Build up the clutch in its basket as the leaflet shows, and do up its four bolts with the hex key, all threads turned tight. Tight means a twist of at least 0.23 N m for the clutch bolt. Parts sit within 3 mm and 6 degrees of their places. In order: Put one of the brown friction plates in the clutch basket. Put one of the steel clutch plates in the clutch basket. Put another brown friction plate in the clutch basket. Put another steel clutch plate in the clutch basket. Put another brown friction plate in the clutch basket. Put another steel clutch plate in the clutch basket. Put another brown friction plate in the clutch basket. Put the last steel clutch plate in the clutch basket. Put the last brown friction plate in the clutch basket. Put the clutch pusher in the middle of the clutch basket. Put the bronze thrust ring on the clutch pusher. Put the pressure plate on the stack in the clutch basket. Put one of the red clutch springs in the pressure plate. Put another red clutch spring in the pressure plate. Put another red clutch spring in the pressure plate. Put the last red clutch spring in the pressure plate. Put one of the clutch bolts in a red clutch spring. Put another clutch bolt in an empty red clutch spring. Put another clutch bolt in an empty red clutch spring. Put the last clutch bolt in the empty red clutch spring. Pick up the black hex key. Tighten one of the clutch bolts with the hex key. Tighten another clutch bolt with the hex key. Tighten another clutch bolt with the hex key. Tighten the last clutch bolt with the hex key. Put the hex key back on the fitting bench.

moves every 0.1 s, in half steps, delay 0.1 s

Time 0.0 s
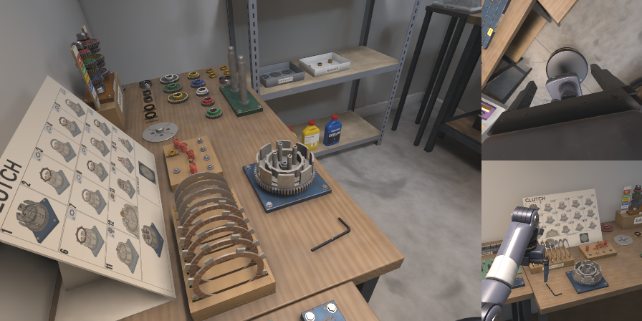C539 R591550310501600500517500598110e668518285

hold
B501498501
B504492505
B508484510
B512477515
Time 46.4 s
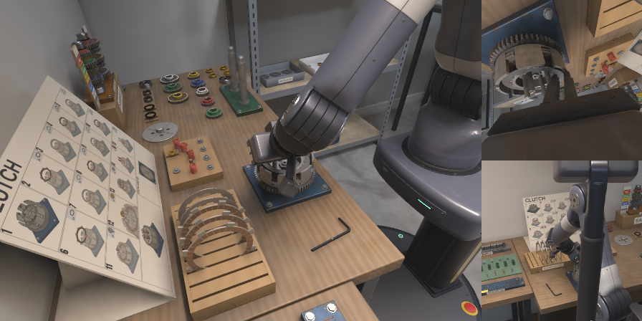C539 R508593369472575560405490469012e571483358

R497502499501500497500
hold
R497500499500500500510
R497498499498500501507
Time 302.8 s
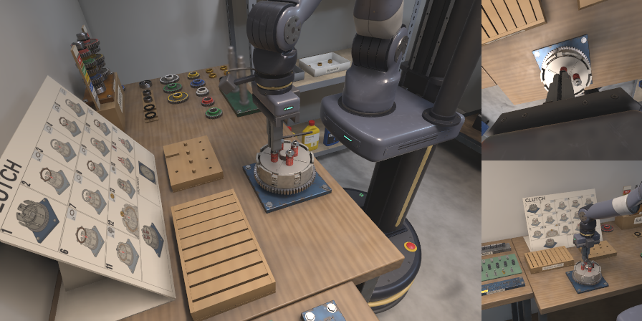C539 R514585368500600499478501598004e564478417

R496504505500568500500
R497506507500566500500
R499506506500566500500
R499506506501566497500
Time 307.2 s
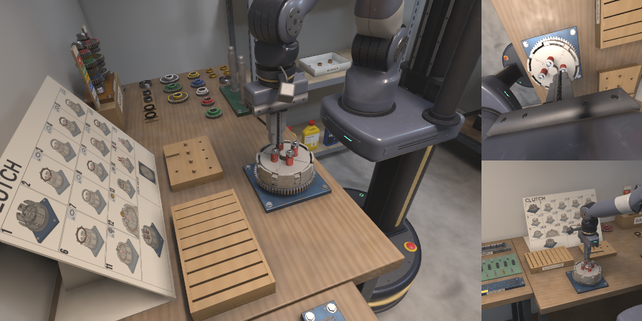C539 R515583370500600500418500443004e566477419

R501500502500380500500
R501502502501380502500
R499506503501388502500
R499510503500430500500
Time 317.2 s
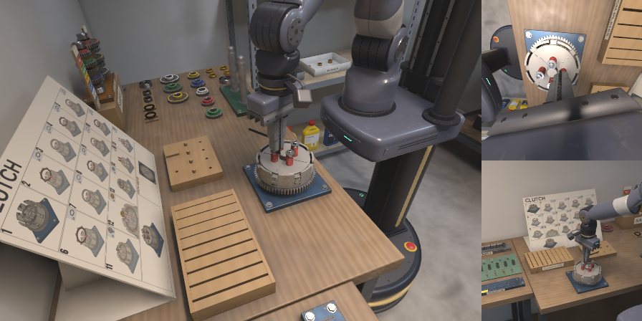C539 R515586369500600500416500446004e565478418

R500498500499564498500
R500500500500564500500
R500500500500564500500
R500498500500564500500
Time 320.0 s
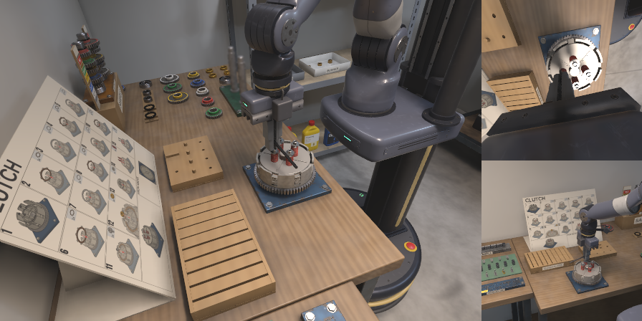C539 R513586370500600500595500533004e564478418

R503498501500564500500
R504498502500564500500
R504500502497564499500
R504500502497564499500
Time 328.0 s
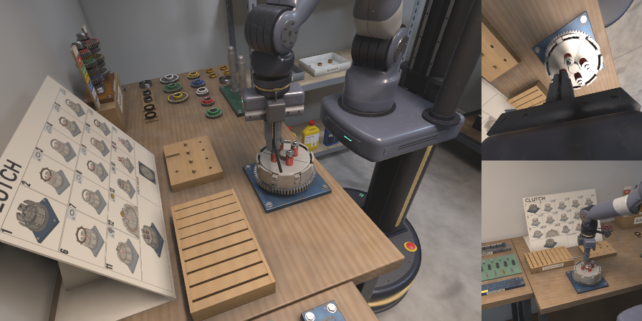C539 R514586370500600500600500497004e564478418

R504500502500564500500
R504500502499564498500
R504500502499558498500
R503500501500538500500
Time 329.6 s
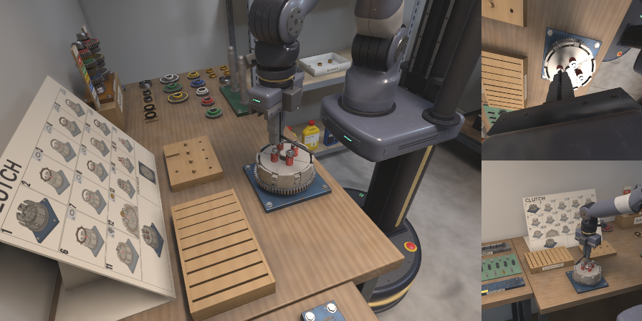C539 R515582370500600500549500587004e566477419

R499502503500380500500
R501500502500382500500
R501500502500380500500
R501500502500380500500
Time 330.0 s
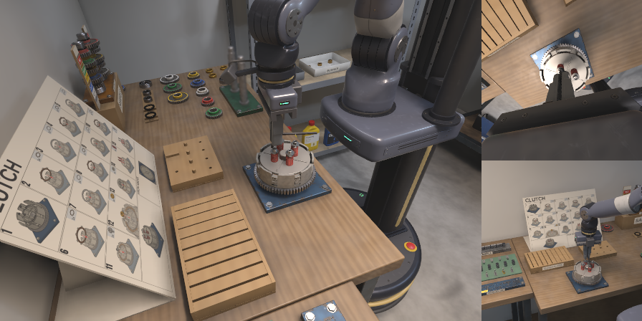C539 R515583370500600500463500593004e566477419

R499500503500380500500
R499502503500378500500
R501502502499378503500
R501500502499380503500
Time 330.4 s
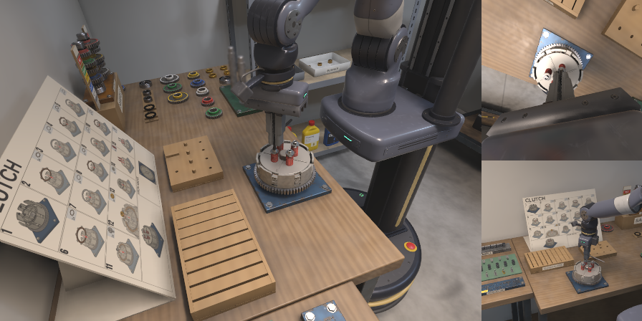C539 R515583370500600500404500528004e566477419

R501500502501382502500
R501502502500380500500
R501502502500380500500
R499500503501380502500
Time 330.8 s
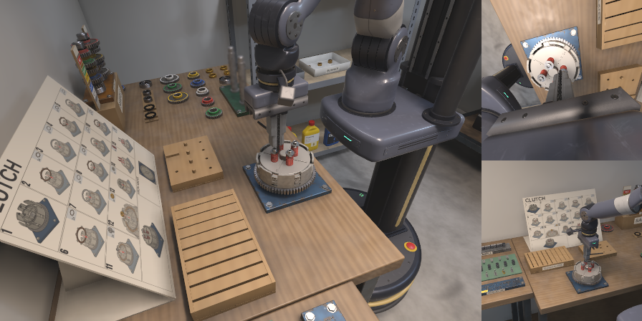C539 R515584370500600500418500443004e566477419

R499500503501380502500
R501504502500380500500
R501506502500386500500
R501510502500430500500
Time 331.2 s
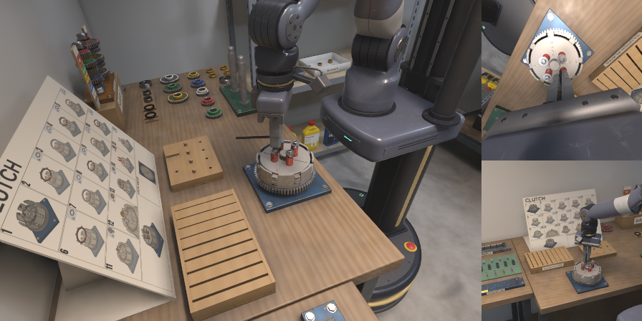C539 R515585370500600500492500400004e565477418

R501512502500474500500
R501508502
hold
hold
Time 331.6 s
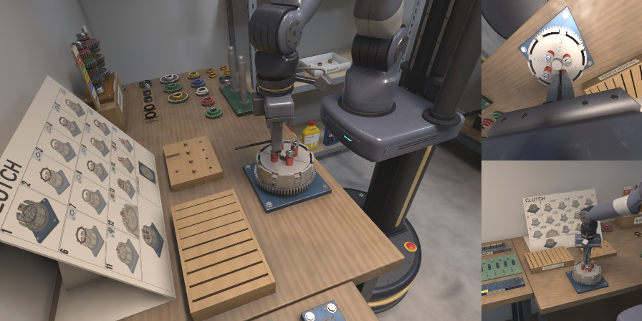C539 R515586370500600500503500400004e565478418

R501502502498528501500
R500502500498554501500
R502502499500564500500
R502502499500564500500
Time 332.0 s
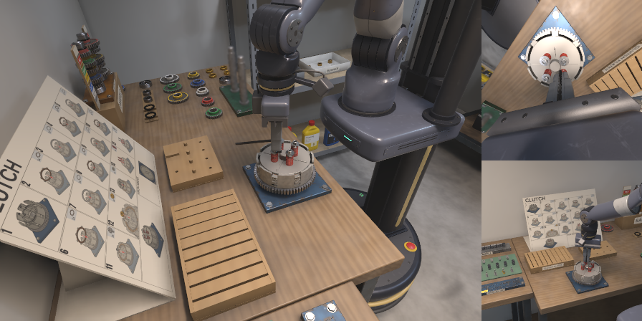C539 R515586370500600500472500404004e565478418

R502502499499564498500
R501502497499566498500
R499502498500566500500
R499502498500564500500
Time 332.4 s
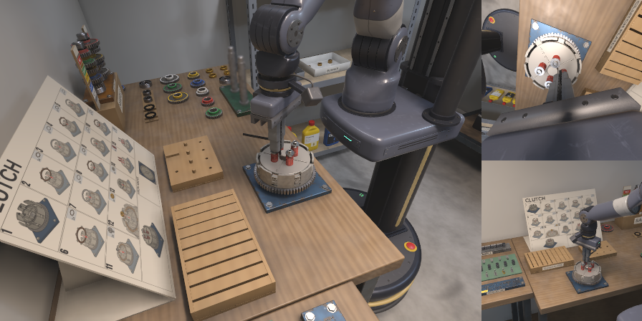C539 R516586369500600500431500428004e565478417

R499502498499564498500
R499502498499566498500
R499504498500566500500
R500504500500566500500
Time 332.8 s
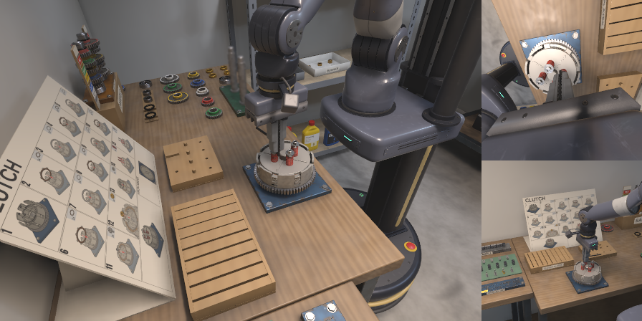C539 R515586369500600500405500468004e564478417

R500504500500566500500
R500504500499566498500
R500504500499566498500
R498504501500562500500
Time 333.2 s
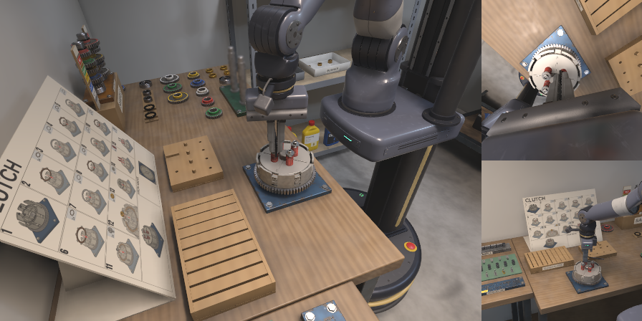C539 R515586368500600500401500516004e564478417

R500504500500548500500
R501504502499530498500
R501504502499524498500
R501504502500522500500
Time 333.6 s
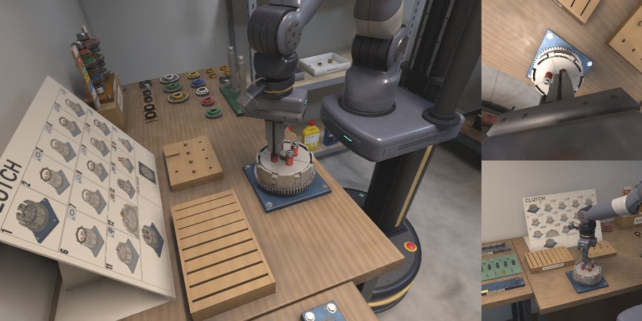C539 R514586368500600500409500542004e564478417

R501504502500522500500
R501504502500524500500
R500504500499540498500
R498504501499556498500
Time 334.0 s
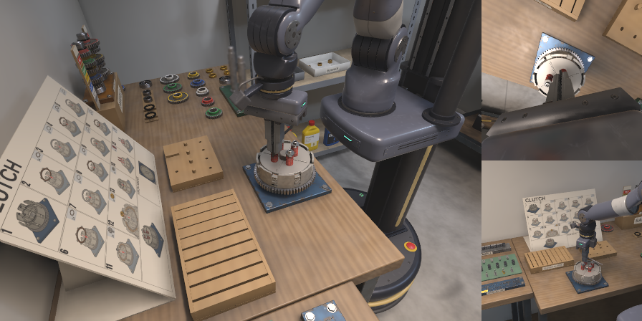C539 R514586368500600500420500560004e564478417

R498504501500564500500
R498504501500566500500
R499504503497566499500
R499504503497564499500
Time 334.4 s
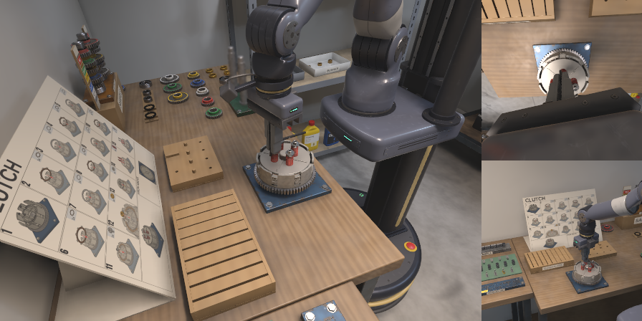C539 R514586368500600500456500590004e563478417

R499504503500566500500
R501504502500566500500
R501504502499566498500
R501504502499564498500
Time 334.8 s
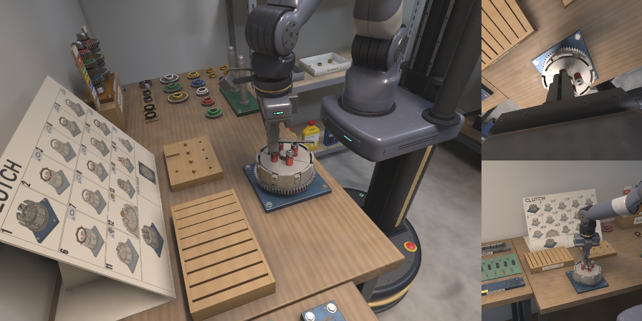C539 R513586369500600500503500600004e563478417

R499504503500564500500
R499504503498566501500
R501504502497566499500
R501504502499566498500
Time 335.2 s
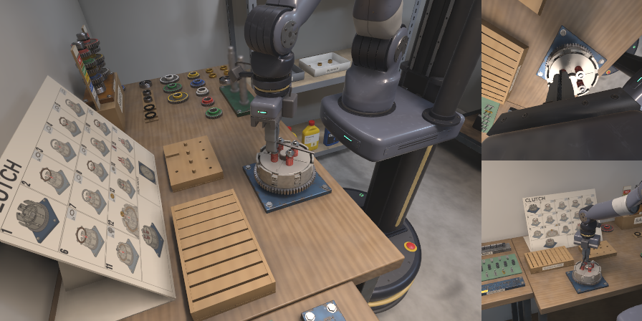C539 R513586369500600500549500587004e563478417

R501504502500566500500
R501504502500564500500
R503504501497566499500
R503504501497564499500
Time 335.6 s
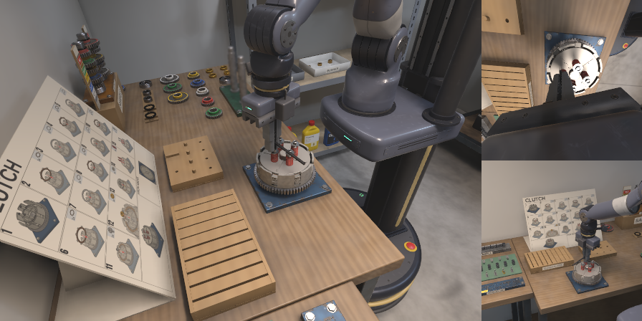C539 R513586370500600500584500554004e563478417

R503504501500548500500
R503504501500532500500
R503504501500524500500
R503504501499522498500
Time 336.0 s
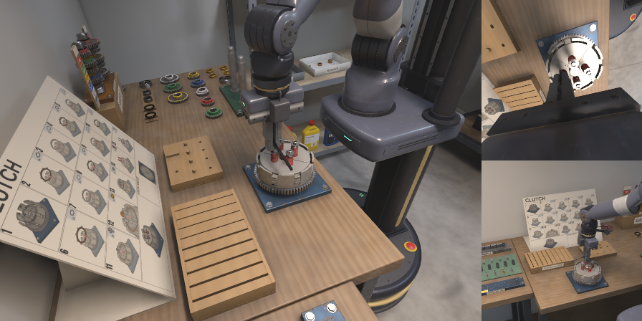C539 R513586370500600500596500529004e564478417

R503504501499522498500
R503504501500522500500
R503504501500522500500
R503504501498522501500
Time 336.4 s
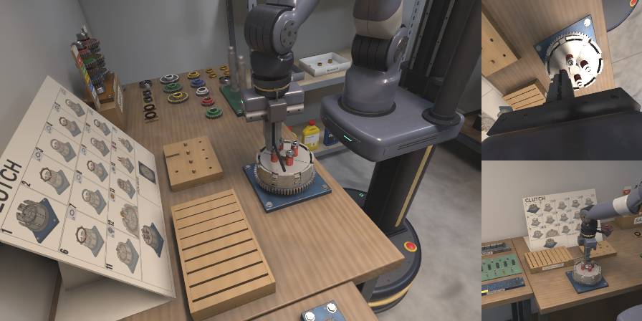C539 R513586370500600500599500514004e564478417

R503504501498522501500
R503504501500522500500
R503504501499522498500
R503504501499524498500
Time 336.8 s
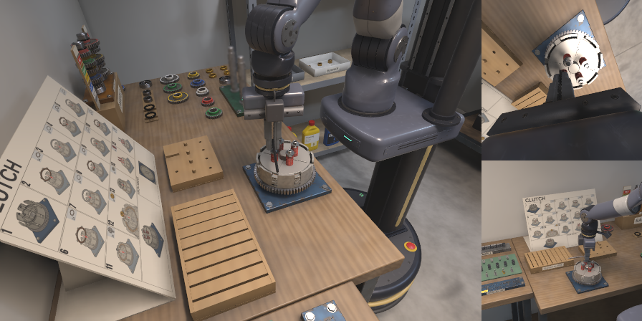C539 R513586370500600500600500498004e564478418

R504504500500540500500
R504504500500554500500
R504504500499546498500
R503504498499532498500
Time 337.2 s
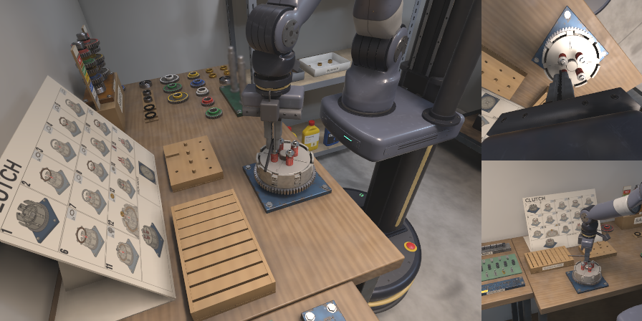C539 R514586371500600500594500467004e564478418

R502504499500524500500
R503504501498522501500
R503504501498522501500
R503504501500520500500
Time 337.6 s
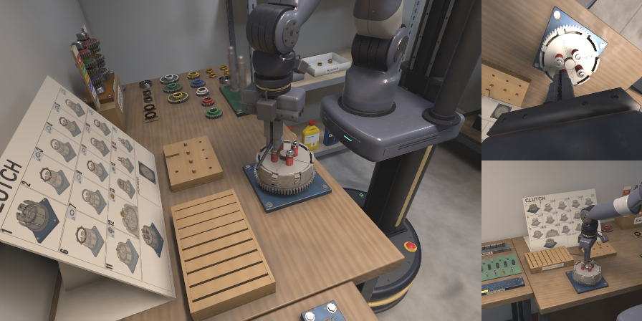C539 R514586371500600500587500451004e564478418

R502504499499512498500
hold
R502504499500502500500
hold
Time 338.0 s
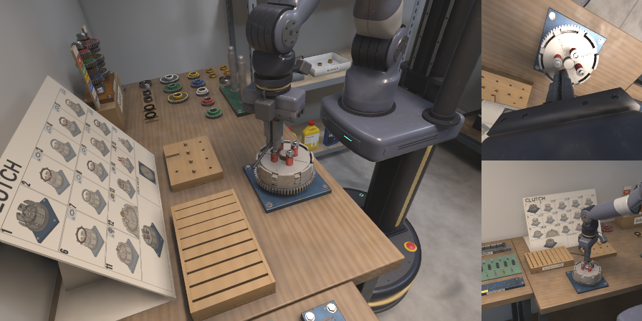C539 R514586371500600500585500447004e564478418

hold
R502488499
R502472499
R493460497497494499500
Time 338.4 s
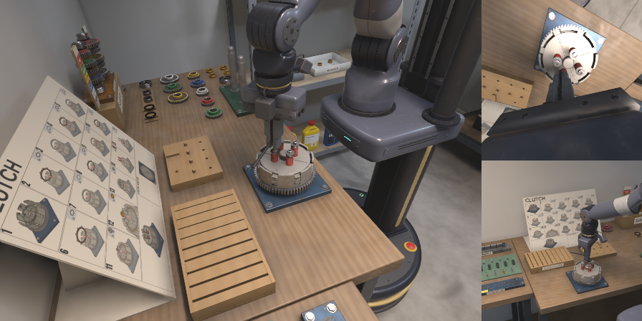C539 R514584370500600500584500446004e565477419

R478464495496482500500
R447490484494460502500
R419522473489440502500
R404542468487432501500
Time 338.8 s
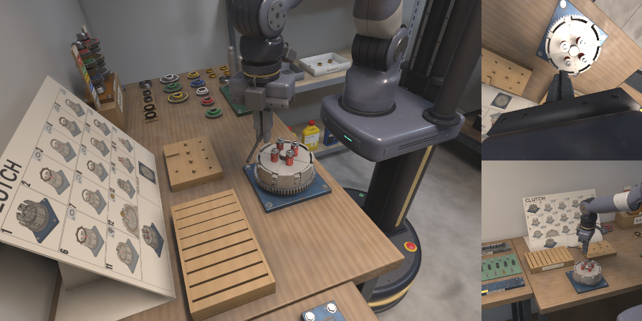C539 R504582366501600495596498472004e559480417

R406546471485432502500
R415554473486436504500
R427560478488444503500
R447558484492460503500
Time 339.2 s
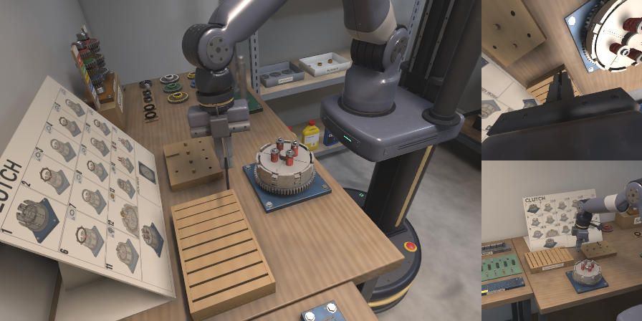C539 R485594360504599486598498519004e543491410

R466554491494474502500
R485546495497486502500
R497536499
R503520501
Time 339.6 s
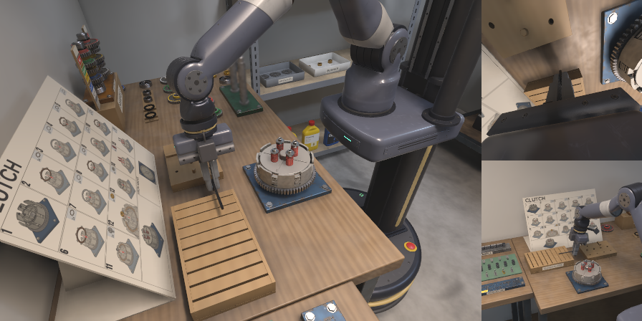C539 R480604359505599484595500531004e536498407

hold
hold
R501498502
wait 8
R501500502
R499506503
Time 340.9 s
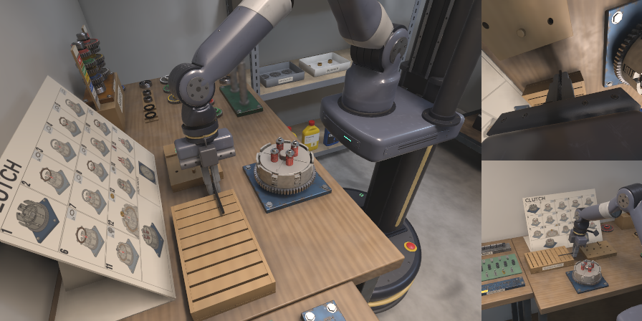C539 R480605359505599484595500531004e536498406

R499510503
R501510502
R502508503
R502508503
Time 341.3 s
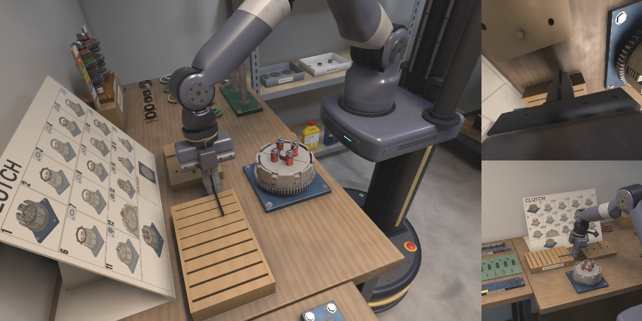C539 R480607359505599484595500531004e535499406

R501498502
hold
R501498502
hold
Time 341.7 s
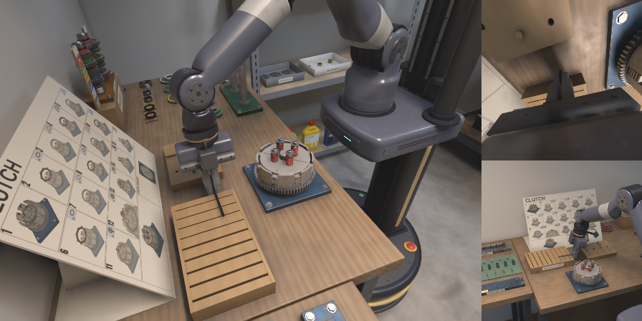C539 R480607359505599484595500531004e535500406

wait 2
R502498503500500500511
hold
R499498506508498505500
R498498508516498507500
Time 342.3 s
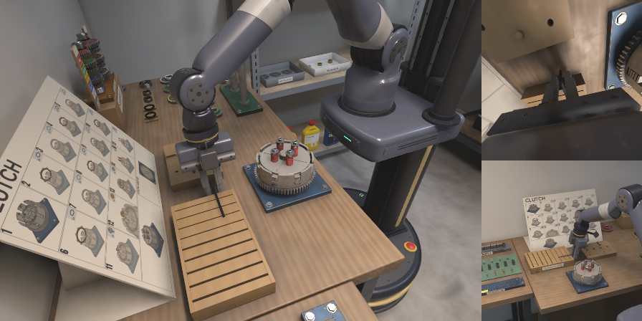C539 R480607359504599486595500531015e535499406

R499496510520500506500
R498496508520502506500
R499498506512500504500
R502498503504500502500
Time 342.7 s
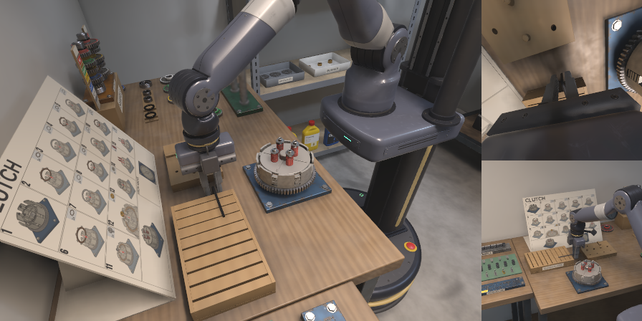C539 R480607360500600499595500531015e536500403

R502498503
R501498502500500500485
hold
hold
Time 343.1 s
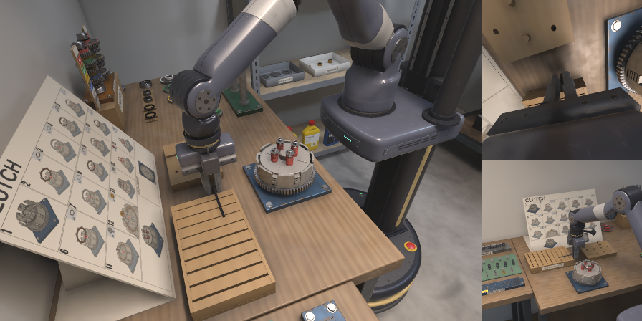C539 R480607360500600500595500531005e536500402

hold
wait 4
R504498502
hold
hold
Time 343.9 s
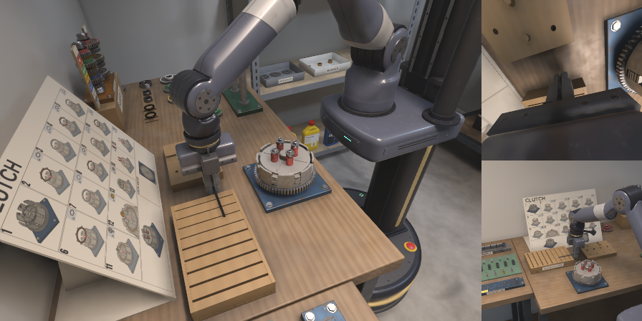C539 R480607360500600500595500531004e536500402

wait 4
R501474502
R502452503500496500500
R510442505500474500500
R519446507500450500500
